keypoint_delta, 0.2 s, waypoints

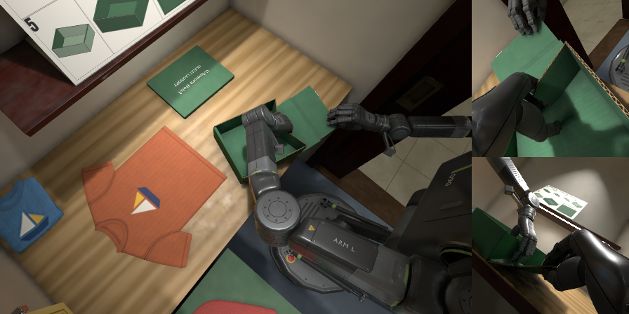R 381 784 433, -82 56 13, -56 -83 8, 1, tips 14 39 123, 21 51 124, 4 57 124, -13 62 122, -28 55 109. L 200 839 398, 0 100 1, -88 1 -48, 36, tips 14 -22 124, 21 -72 126, 4 -73 125, -13 -73 122, -27 -75 109. Base. Camera 857, 6 93 36, 100 -6 0

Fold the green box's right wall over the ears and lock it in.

R492489501499500494504508493t506516494i500499499m500499500r500495499l500500500 L500508499496500497503501501t501500500i500497501m500500500r500501500l500499501 B500501500
